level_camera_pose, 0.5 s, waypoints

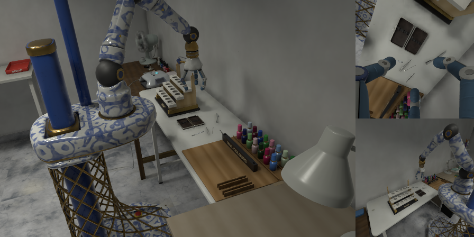R 35 569 1435, 1 100 1, 94 -1 33, 72, tips 0 -44 147, 38 22 147, -38 22 146. Base. Camera 778, -4 46 89, 100 9 0
R509642609501600501594499533072t500500500i500500500m500500500 B500500500

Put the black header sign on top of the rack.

R531659565507600502594493533071i499500500m501500500
